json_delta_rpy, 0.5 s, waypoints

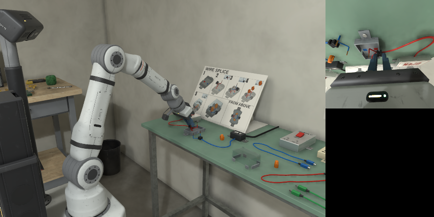R 651 80 37, 57 0 -82, 0 100 0, 14. Base. Camera -229 -873 534, 57 76 -31, 80 -60 -3

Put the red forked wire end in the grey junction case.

{"arm": {"position": {"x": 0.1, "y": -0.1, "z": -7.7}, "grip": 0.00}}
